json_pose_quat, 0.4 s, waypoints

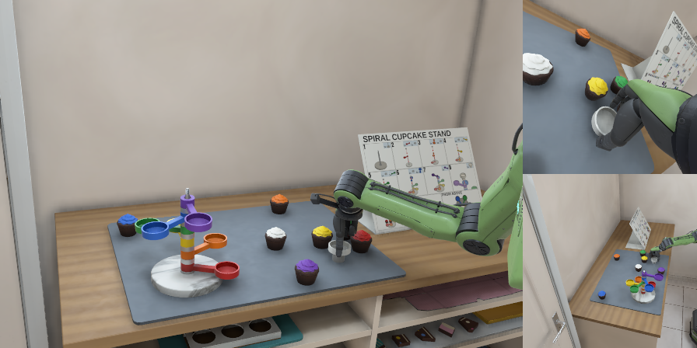R 467 -490 52, 0 0 -100, 18 -98 0, 43, tips 15 6 124, 15 86 125, 6 43 74, -10 40 66. Base. Camera 209 725 671, 35 -87 -34, -92 -39 5
{"arm": {"position": [0.467, -0.490, 0.052], "rotation": [0.001, -0.996, -0.091, 0.002], "gripper": 0.043, "thumb": [0.015, 0.006, 0.124], "index": [0.015, 0.086, 0.125], "middle": [0.006, 0.043, 0.074], "ring": [-0.010, 0.040, 0.066]}, "base": [0.000, 0.000, 0.000]}

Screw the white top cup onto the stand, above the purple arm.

{"arm": {"position": [0.467, -0.489, 0.046], "rotation": [0.001, -0.996, -0.093, 0.001], "gripper": 0.034, "thumb": [0.015, 0.013, 0.124], "index": [0.015, 0.078, 0.125], "middle": [0.006, 0.044, 0.074]}, "base": [0.000, 0.000, -0.001]}
